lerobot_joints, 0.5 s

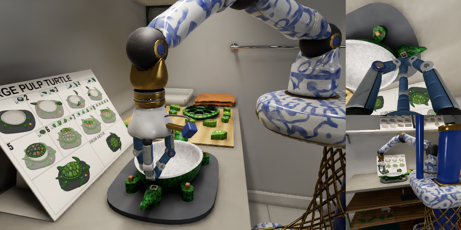R joints -34 63 25 63 -26 60 22, 474 434 889, 0 -1 -100, 79 61 -1, 0, tips 0 -5 146, 5 3 145, -5 3 146. Torso joints 591. Base. Camera 332 846 1149, 22 -93 -29, -97 -23 -1
{"j1.pos": -34.2, "j2.pos": 62.6, "j3.pos": 24.5, "j4.pos": 62.8, "j5.pos": -25.5, "j6.pos": 60.0, "j7.pos": 22.0, "grip.pos": 0, "thumb_x.pos": 0.0, "thumb_y.pos": -5.4, "thumb_z.pos": 145.6, "index_x.pos": 5.2, "index_y.pos": 3.2, "index_z.pos": 145.4, "middle_x.pos": -4.9, "middle_y.pos": 3.4, "middle_z.pos": 146.1, "t1.pos": 591.3, "forward.pos": 0.0, "left.pos": 0.0, "turn_left.pos": 0.0}

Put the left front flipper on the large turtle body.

{"j1.pos": -22.2, "j2.pos": 52.5, "j3.pos": 24.5, "j4.pos": 80.3, "j5.pos": -24.7, "j6.pos": 53.0, "j7.pos": 15.6, "grip.pos": 19, "thumb_x.pos": 0.0, "thumb_y.pos": -20.8, "thumb_z.pos": 146.6, "index_x.pos": 18.8, "index_y.pos": 10.8, "index_z.pos": 147.1, "middle_x.pos": -18.3, "middle_y.pos": 11.0, "middle_z.pos": 146.9, "t1.pos": 591.4, "forward.pos": -0.1, "left.pos": 0.0, "turn_left.pos": 0.0}
